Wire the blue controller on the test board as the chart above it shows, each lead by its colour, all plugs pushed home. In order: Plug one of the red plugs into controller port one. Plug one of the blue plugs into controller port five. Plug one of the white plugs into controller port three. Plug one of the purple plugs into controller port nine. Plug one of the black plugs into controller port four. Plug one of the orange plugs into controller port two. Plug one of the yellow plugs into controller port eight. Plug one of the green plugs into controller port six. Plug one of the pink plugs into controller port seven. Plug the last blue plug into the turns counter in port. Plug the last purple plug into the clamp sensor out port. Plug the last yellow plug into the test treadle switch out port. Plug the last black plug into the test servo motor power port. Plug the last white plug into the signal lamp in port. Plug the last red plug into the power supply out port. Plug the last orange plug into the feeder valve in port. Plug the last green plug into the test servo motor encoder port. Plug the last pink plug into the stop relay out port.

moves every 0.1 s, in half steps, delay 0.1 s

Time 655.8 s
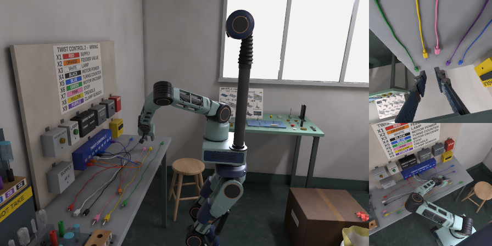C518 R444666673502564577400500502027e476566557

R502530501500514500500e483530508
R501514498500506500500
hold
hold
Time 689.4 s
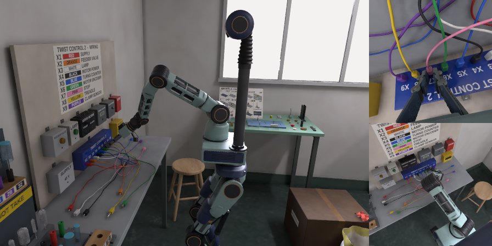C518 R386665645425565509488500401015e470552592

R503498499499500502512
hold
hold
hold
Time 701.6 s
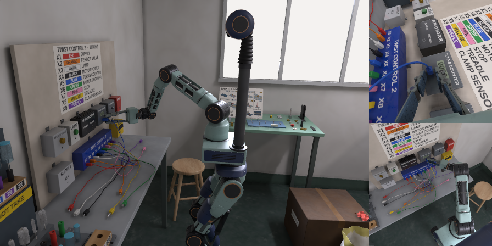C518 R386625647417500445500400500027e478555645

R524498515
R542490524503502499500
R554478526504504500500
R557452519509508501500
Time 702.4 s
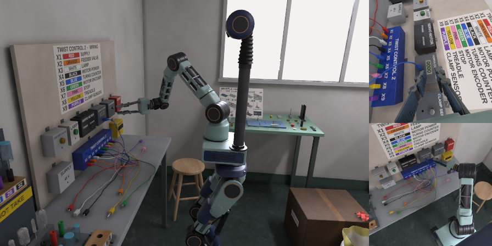C518 R405611654411507455498401487027e490537640

R531506545526522495500
R528520553526522492500
R529524556525524490500
R530524554526526488500
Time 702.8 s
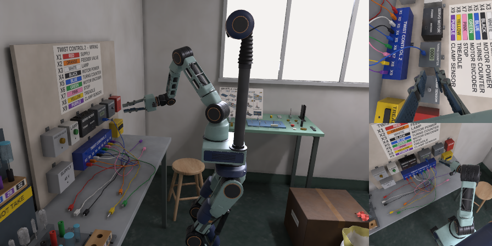C518 R412612664405519474490405469027e497529635

R528524553526524488500
R529526556525524487500
R531526557524526484500
R530524554522526483500
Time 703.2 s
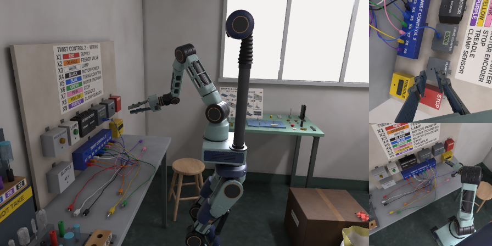C518 R419619678405532500472416453027e502524630

R530524551520526482500
R530528554522526480500e500492474
R530530551520524479500e492496474
R528534550518526478500
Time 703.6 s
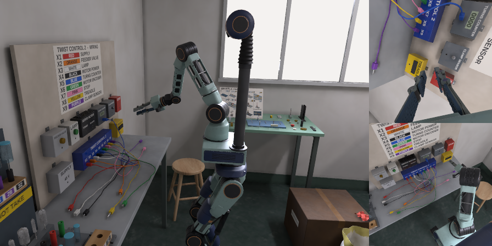C518 R426625690413543523452429448027e502523625

R529538548518526478500
R527540545516526477500
R524540545516526477500
R518542539515526476500
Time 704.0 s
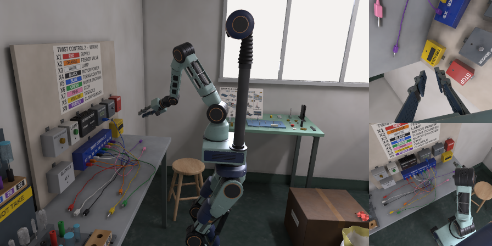C518 R431632699425551543434444450027e499524622

R511550532513526475500
R498558522511526474500
R485564512510526476500e413570428
R479568504510526476500
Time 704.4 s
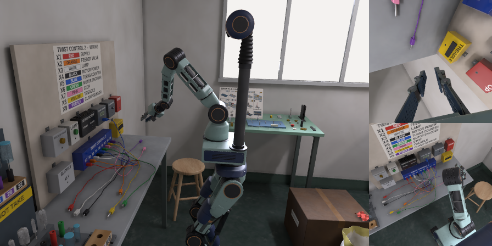C518 R432646706448559562415465462027e482535610

R476568501510526473500
R476568501507528474500
R476568501507526474500
R474566500504524474500
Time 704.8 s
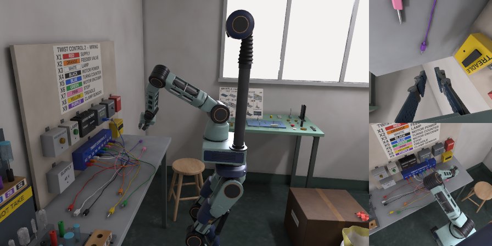C518 R428659707471563572404483477027e469552597

R477560500502522478500
R484548499502518482500
R491530499502510489500
R496514500501504494500
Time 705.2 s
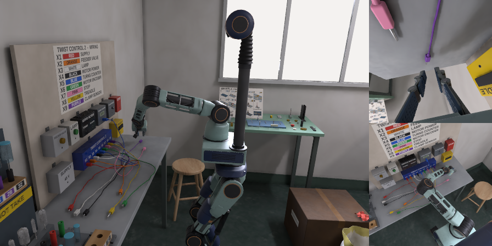C518 R424671707492564576400499491027e460576587

R499504502
hold
hold
R499508502500500500504
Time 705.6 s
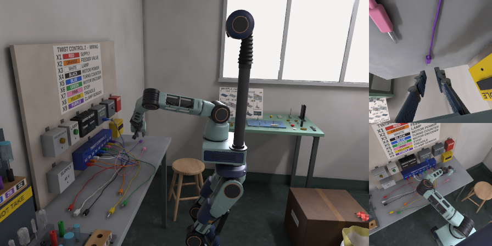C518 R423672707494564577400500492027e459579587

R497516505
R497526508
R497532508
R497530505
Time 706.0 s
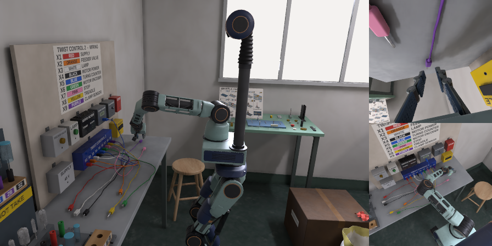C518 R423676709495564577400501493031e458582588

R499526502
R500520500
R500514500
hold
